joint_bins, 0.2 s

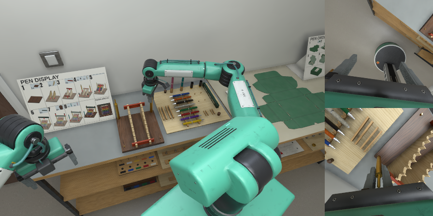R joints 95 41 -97 88 94 -86 -165, 655 -246 129, 0 0 -100, -52 85 0, 15. L joints 121 62 -91 122 -63 104 -116, 426 282 331, 0 0 -100, 0 -100 0, 110. Torso joints 595. Camera 45 201 915, 50 -44 -75, -63 -78 4

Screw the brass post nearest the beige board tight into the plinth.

128 128 129 128 128 127 169 1 128 128 128 128 128 128 128 255 128
